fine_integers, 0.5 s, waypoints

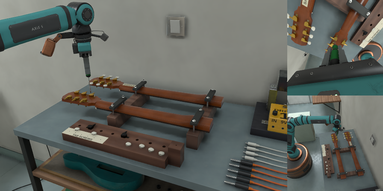R 771 -219 204, 0 1 -100, -80 -60 -1, 20. Base. Camera -72 -845 555, 83 37 -42, 39 -92 -4
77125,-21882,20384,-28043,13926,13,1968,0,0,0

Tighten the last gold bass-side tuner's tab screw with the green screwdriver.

76969,-23348,20146,-29701,10062,29,40,-20,-4,1
